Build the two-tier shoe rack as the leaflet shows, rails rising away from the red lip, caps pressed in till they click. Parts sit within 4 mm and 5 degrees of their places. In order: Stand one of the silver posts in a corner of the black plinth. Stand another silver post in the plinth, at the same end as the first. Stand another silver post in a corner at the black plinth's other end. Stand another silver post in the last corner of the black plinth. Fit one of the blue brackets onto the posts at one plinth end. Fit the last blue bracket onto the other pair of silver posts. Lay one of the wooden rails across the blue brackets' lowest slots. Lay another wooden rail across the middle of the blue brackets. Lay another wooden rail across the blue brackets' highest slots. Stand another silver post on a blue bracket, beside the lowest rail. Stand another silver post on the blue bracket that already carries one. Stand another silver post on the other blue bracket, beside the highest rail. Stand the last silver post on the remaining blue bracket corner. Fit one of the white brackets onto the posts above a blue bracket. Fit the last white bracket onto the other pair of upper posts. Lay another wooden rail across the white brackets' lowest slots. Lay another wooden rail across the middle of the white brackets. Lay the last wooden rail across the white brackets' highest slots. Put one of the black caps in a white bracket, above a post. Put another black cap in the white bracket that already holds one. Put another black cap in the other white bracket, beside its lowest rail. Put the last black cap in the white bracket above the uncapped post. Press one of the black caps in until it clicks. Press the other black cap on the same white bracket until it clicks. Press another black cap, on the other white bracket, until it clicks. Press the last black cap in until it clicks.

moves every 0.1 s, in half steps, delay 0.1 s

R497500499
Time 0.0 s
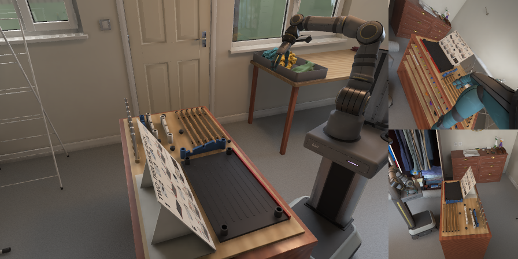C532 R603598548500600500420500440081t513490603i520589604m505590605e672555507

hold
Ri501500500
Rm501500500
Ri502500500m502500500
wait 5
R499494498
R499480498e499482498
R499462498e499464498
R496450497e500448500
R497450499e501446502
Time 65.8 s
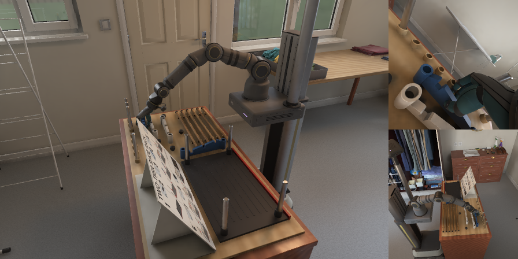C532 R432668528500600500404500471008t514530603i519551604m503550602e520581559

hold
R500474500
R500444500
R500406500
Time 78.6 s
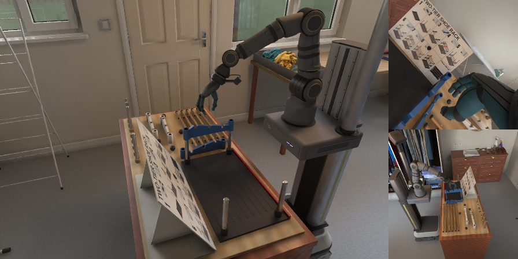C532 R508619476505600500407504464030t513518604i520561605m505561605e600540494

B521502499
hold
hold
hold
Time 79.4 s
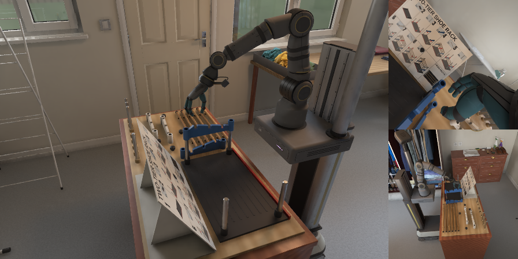C532 R499619473505600500407504464030t513518604i520561605m505561605e591540491

R496510515500482500500t500501500
R493518526500468500500t500505500i500498500m500498500
R491524531498458501500t500500501i500501500m501500500
R490528534498452501500t500503500i500499500m500498500
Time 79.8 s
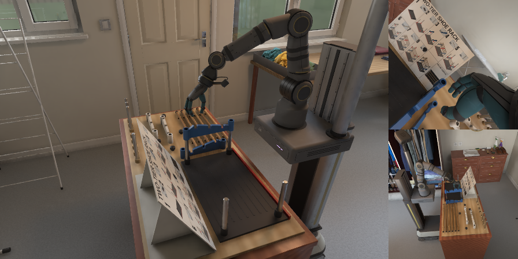C532 R498620474505600501410505457028t513519604i520561605m505560605e590540491

R490532534498450501500t500499500m500499500
R492534533498450501500t500503499
R494536532497450504500t500499500i500499500
R497538530497450504500
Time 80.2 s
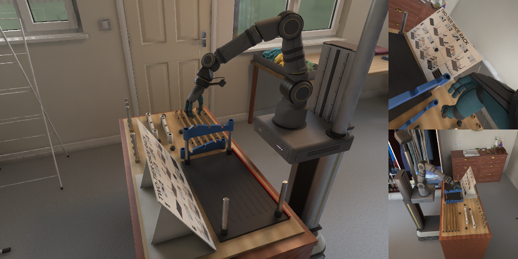C532 R497625480504600501424504435026t513521604i520560605m505559605e582542491

R503540528499450503500
R505542524498448501500
R509544522498448501500
R512544519498448501500
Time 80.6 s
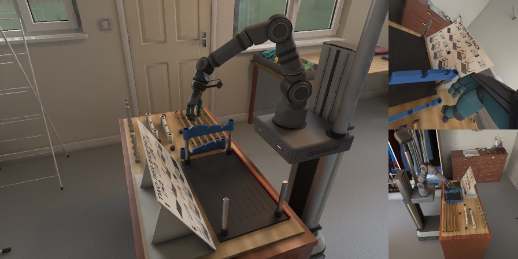C532 R497631484503600501444502417026t513520604i520559605m505559605e574545493

R515542517498450501500
R520542513498450501500
R522542509498450501500
R525540505498450501500
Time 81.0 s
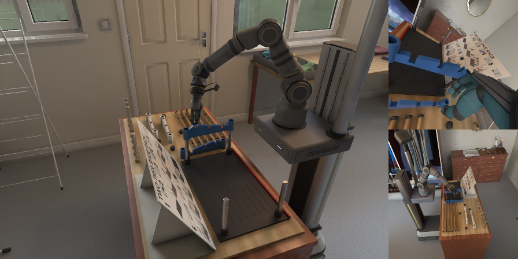C532 R499638487502600501469501405026t513520604i520559605m505559605e567549496

R528540502498450501500
R530538498500450500500
R531536496500450500500
R532534493499450503500
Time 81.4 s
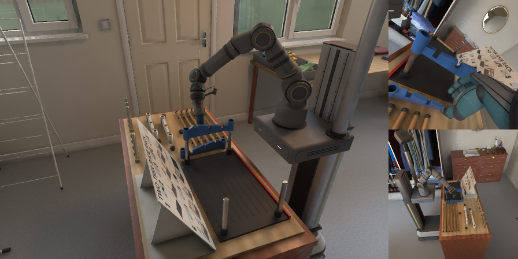C532 R504645487501600500496500400026t513520604i520559605m505559605e562553497

R533532490498452501500
R530526492498458501500
R524520490500466500500
R517514494500474500500
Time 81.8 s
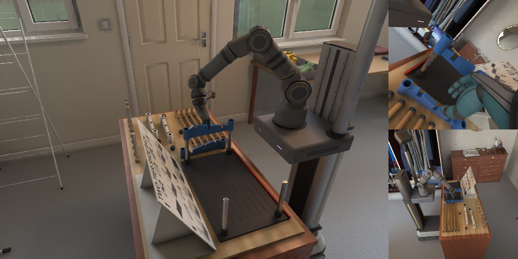C532 R509650486500600500522500403026t513520604i520559605m505559605e559555497

R511508495500484500500
hold
R502502499500496500500
hold
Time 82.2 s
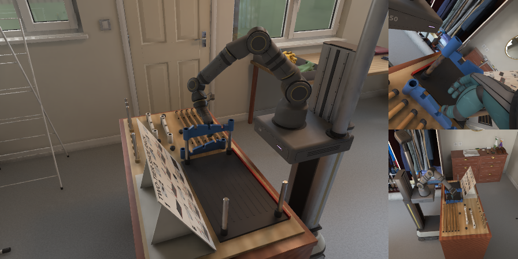C532 R511652485500600500534500406026t513520604i520559605m505559605e559556497

R500500500
hold
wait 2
R498528501
R498556501
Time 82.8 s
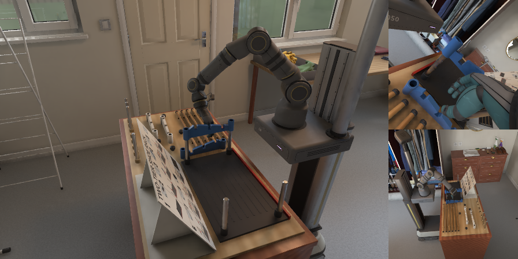C532 R511652485500600500534500406026t513520604i520559605m505559605e558556497

R498578501e462538501
R498580501e462540499
R500566500
R501550502
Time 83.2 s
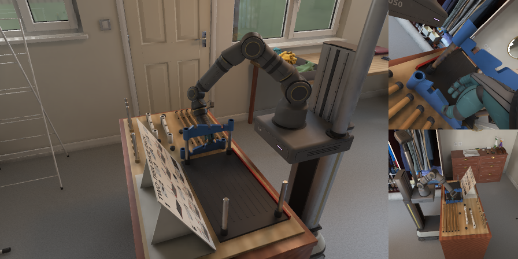C532 R511663485500600500534500406026t513520604i520559605m505559605e554561497

hold
R500514500
R500504500
hold
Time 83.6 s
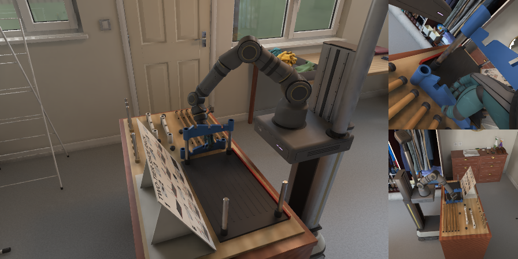C532 R511668485500600500534500406026t513520604i520559605m505559605e551564497

hold
Rt500505500i498497500m498497500
Rt500506500i499495499m499494498
Rt501510499i499494499m499494498
Rt501510498i500494499m499494498
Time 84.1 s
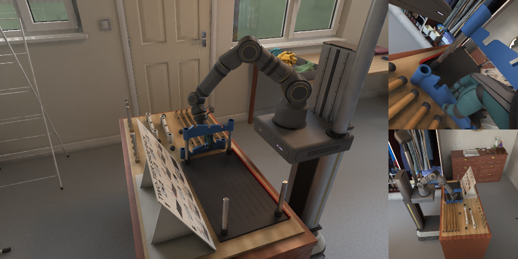C532 R511668485500600500534500406018t513524604i519556604m504555604e551564497

Rt501510497i500494498m500494497
Rt501510497i500494498m500495497
Rt501510497i499494498m500495497
Rt500510496m500495497
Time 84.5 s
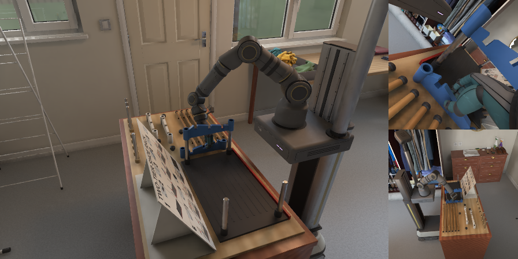C532 R511668485500600500534500406008t514530603i519551603m504551602e551564497

Rm500495497
hold
hold
R498472501
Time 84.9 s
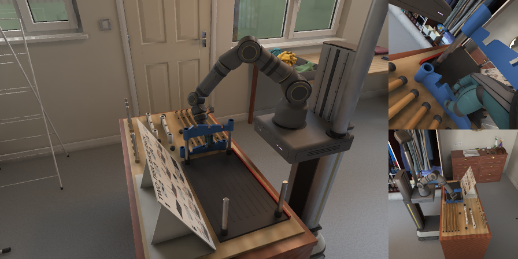C532 R511668485500600500534500406007t514531603i518551603m503550601e551564497

R496444502500502500500
R489408505500512500500
R479384508500524500500
R468368511500534500500
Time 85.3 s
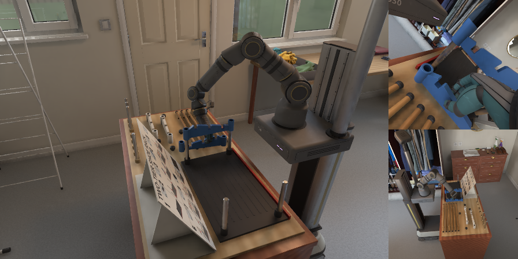C532 R510659486500600500532500405007t514531603i518551603m503550601e554561497

R462368510500538500500
R470402508500530500500
hold
hold
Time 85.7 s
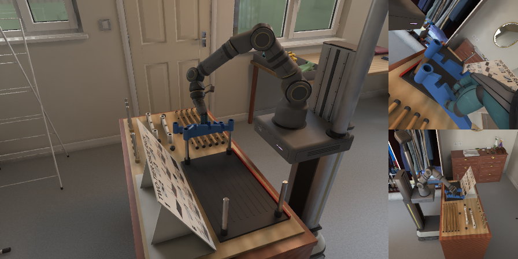C532 R505641487500600500514500401007t514531603i518551603m503550601e562553497

hold
hold
hold
R487456500500514500500
R474414502498528501500
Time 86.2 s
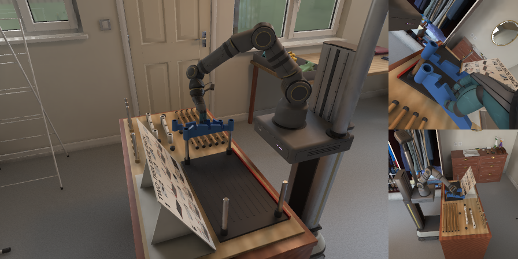C532 R505639487500600500512500401007t514531603i518551603m503550601e563552497

R464376500498540501500
R463362498498544501500
R463358494500546500500
R466356490500546500500
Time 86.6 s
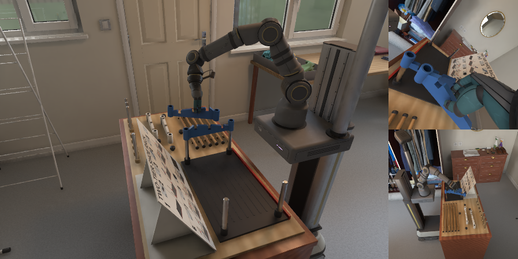C532 R500622487500600500492500400007t514531603i518551603m503550601e569548496

R468358485500546500500
R471358481500546500500
R474358475500546500500
R477358471500546500500
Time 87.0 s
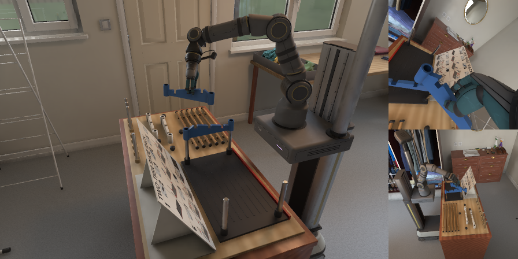C532 R494599485500600500467500406007t514531603i518551603m503550601e576544495

R480360463498546501500
R482364455498546501500
R490382438498546501500
R496412428500546500500
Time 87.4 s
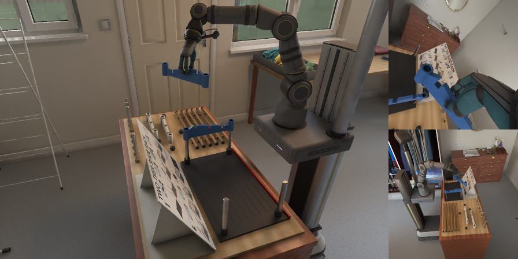C532 R491577479500600500445500417007t514531603i518551603m503550601e580542493

R499484440500548500500
R500556460498548501500
R500612482498546501500
R499638494498546501500
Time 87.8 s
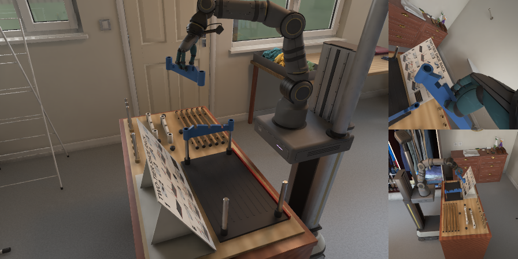C532 R491575470500600500425500433007t514531603i518551603m503550601e585541491

R500644500500546500500
R500644500500544500500
R501634502500542500500
R500616500500536500500
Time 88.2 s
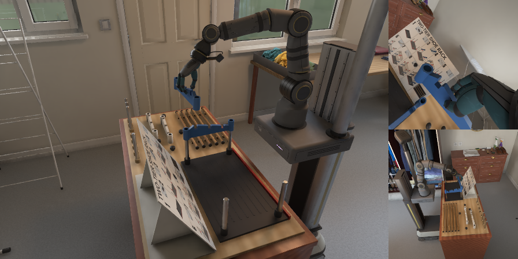C532 R491598470500600500411500454007t514531603i518551603m503550601e590540491

R501578502500524500500
R500542500
hold
hold
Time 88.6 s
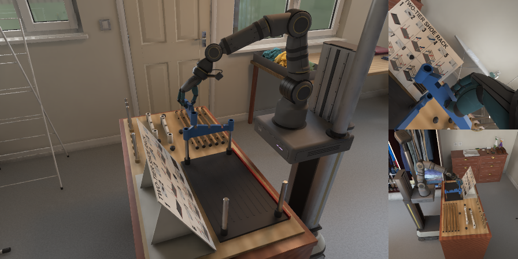C532 R491610469500600500406500466007t514531603i518551603m503550601e589540490

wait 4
R498498501
hold
hold
B499502500
B496508500
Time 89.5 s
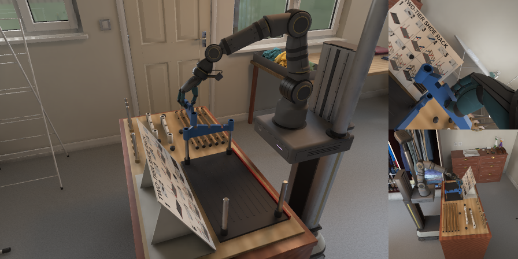C532 R491610469500600500406500466007t514531603i518551603m503550601e589540490

B491518500
B486528500
B482537500
B478545501
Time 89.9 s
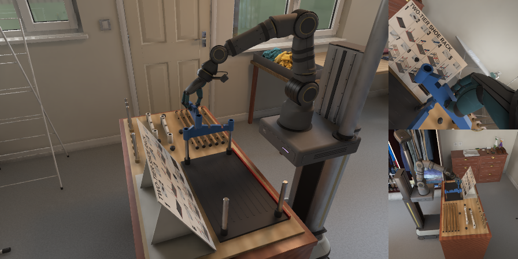C532 R497610463500600500406500466007t514531603i518551603m503550601e594540485

R500498500 B475552501
B472558501
B470562500
B468565500
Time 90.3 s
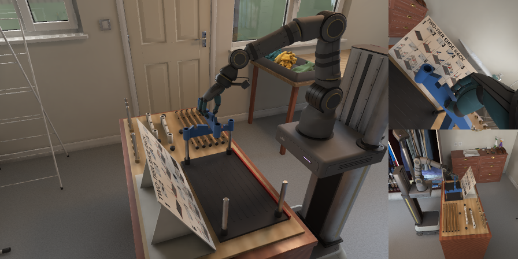C532 R513610446500600500406500466007t514531603i518551603m503550601e609540469

B468567500
B468566501
B469564501
R498500501500502500500 B471560501
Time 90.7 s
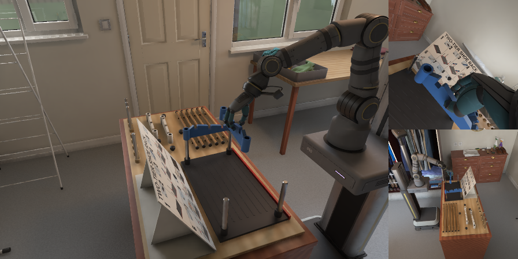C532 R534610424500600500406500466007t514531603i518551603m503550601e629540448

B473556500
B476550500
R497500504500500500500 B479542500
B484533501
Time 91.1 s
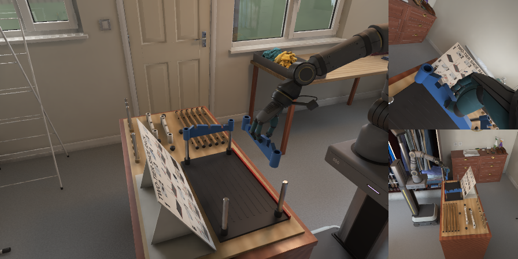C532 R550610406500600500406500466007t514531603i518551603m503550601e646540429

R497500504 B489524501
B493514500
hold
hold
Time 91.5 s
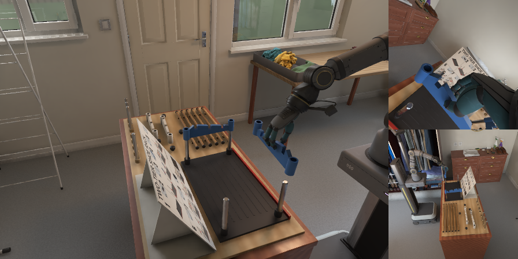C532 R557610399500600500406500466007t514531603i518551603m503550601e654540420

hold
hold
hold
hold
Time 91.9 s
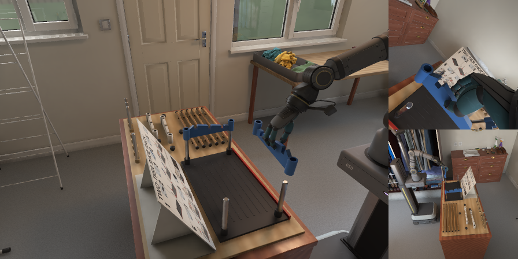C532 R557610399500600500406500466007t514531603i518551603m503550601e655540421

hold
R501500493500510500500
R502502486500520500500
R503506474500532500500
R504508467500540500500
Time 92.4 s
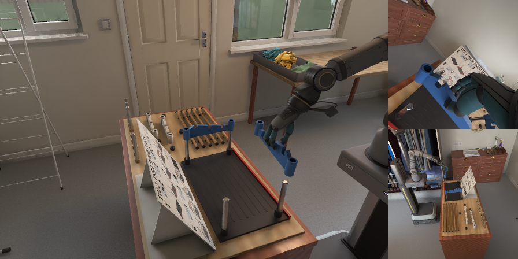C532 R557610398500600500404500472007t514531603i518551603m503550601e655540420

R501508462500548500500
R500510460500550500500
R496510460501552502500
R492510462501552502500
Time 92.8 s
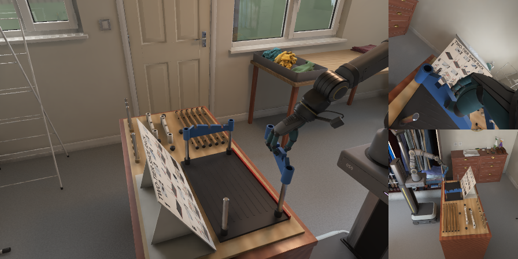C532 R558612392500600500400500496007t514531603i518551603m503550601e655540418

R488510461499552503500
R484512463498552501500
R480514465498552501500
R478514469500552500500
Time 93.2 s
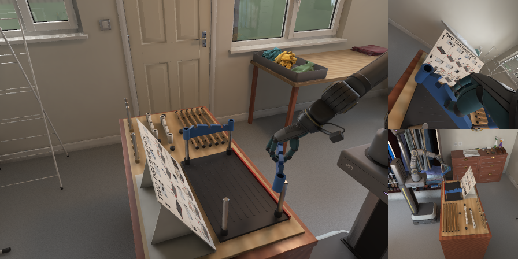C532 R556614386500600500403500524007t514531603i518551603m503550601e651541413

R474514470500552500500
R472514474501552502500
R467514478501552502500
R465514484501552502500
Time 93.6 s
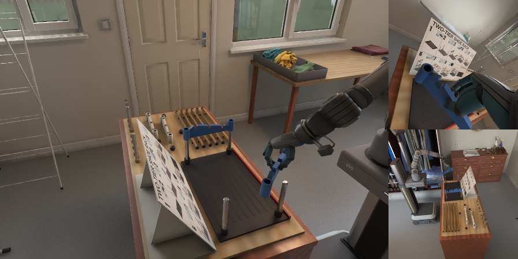C532 R552616382500600500413500550007t514531603i518551603m503550601e644545405

R462514487500552500500
R461514493500552500500
R460512495498552501500
R460512500498550501500
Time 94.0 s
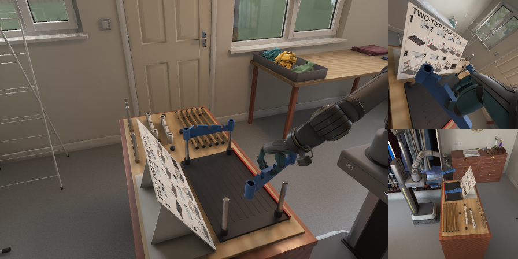C532 R546619379500600501431500572007t514531603i518551603m503550601e636553397

R459510502498550501500
R460510504500548500500
R465508506500544500500
R471506505500536500500
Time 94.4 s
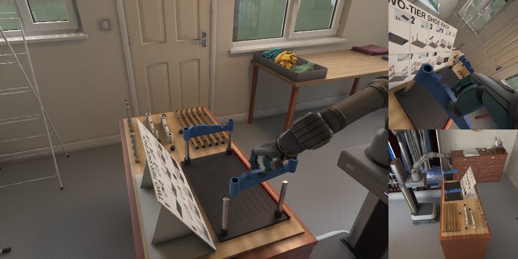C532 R540620380500600500453500588007t514531603i518551603m503550601e626564392

R480504505500524500500
R488502504500516500500
hold
R497498504
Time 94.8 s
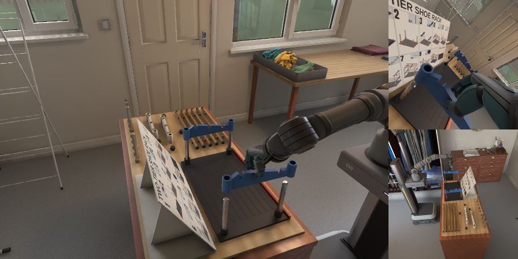C532 R537621380500600500466500594007t514531603i518551603m503550601e619575391

hold
hold
hold
hold
R499514503497492504500
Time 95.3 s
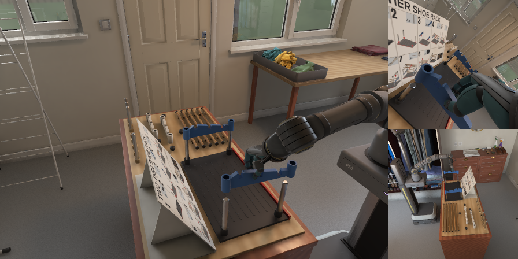C532 R536621380500600500467500594007t514531603i518551603m503550601e618576391

R502532504494486505500
R503552505492482506500
R504564504493486504500
R502560504495490503500
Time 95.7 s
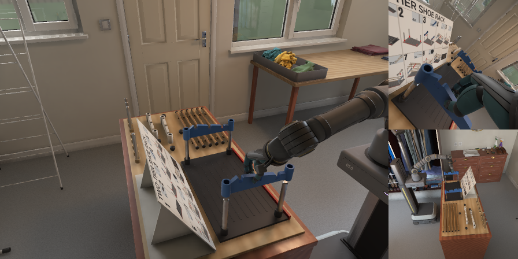C532 R536626381497600498461501592007t514531603i518551603m503550601e621572391

R501548502
R500528500
R501514502500500500500
hold
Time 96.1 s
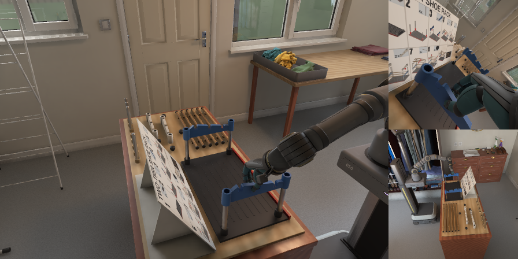C532 R537634381497600496458503591007t514531603i518551603m503550601e622570391

hold
hold
R498498501t500507497i500496498m500497498
R498496501t500502499i500499499m500499499
R498492501t500499500i500501500m500501500
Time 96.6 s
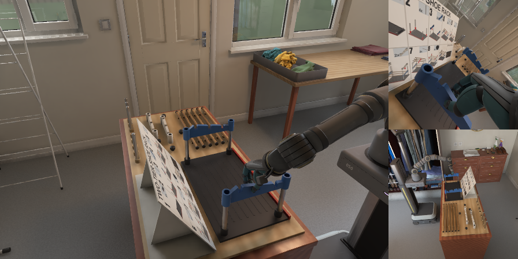C532 R537634381497600496458502591007t514530603i518551603m503550601e622570391

R501484502t500499500m500501500
R501470502t500499500i500502500m500502500
R500452504500498500500t500498500i500503500m500503500
R503436523501490502500t500493501i500505501m500506502
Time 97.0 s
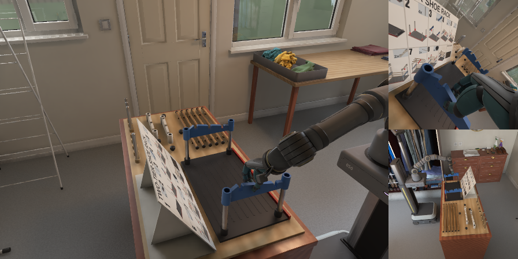C532 R537632381497600496458502591011t514528603i518553603m503552601e622570391

R503428547502478504500t499491501i501506502m501506503
R508438579502466504500t499492501m502505503
R510452602504458504500i501503501m502504502
R513470616504454504500t500497500i501502500
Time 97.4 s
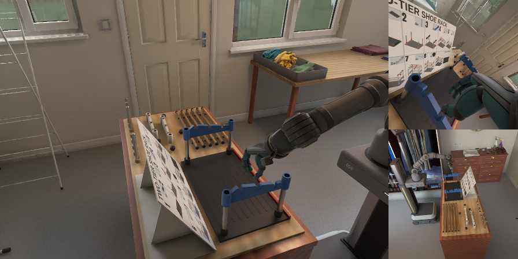C532 R537622386496600496450501587025t513521604i519559605m504558604e626562395

R514480623504452504500t500498500
R512490623504452504500
R513496625504452504500m500501500
R512502623504452504500
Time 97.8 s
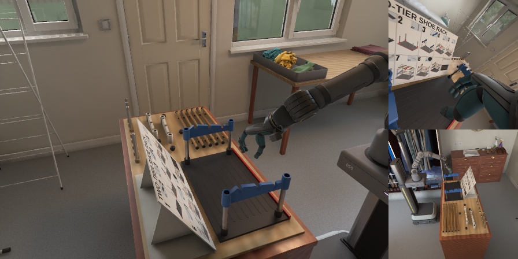C532 R539618405494600497430498571030t513518604i520561605m505560605e635550406

R513510621503452505500
R510522606503456505500
R509532587503462505500
R505526555504474504500
